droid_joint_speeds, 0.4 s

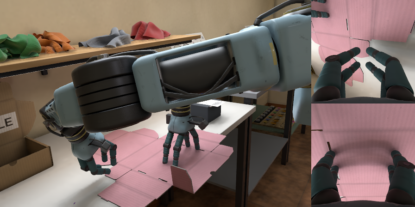R joints 80 14 -105 85 82 -72 -16, 445 -4 15, 0 0 -100, 0 100 0, 112, tips 19 -66 131, 19 66 131, -19 66 131, -19 -66 131. L joints 78 46 -97 68 119 -63 -79, 555 220 47, 1 -50 -86, -1 86 -50, 11, tips 19 14 131, 19 -13 131, -19 -14 131, -19 14 131. Torso joints 696. Base. Camera 8 653 428, 60 -74 -30, -79 -62 -5

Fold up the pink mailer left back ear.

[0.00, 0.00, 0.00, 0.00, 0.00, 0.00, 0.00, 0.10, 0.000, 0.000, 0.000, 0.000, 0.000, 0.000, 0.000, 0.000, 0.000, 0.000, 0.000, 0.000, -0.14, -0.09, 0.02, -0.13, 0.00, 0.08, -0.09, 0.90, 0.000, 0.000, 0.000, 0.000, 0.000, 0.000, 0.000, 0.000, 0.000, 0.000, 0.000, 0.000, 0.000, 0.000, 0.000, 0.000]
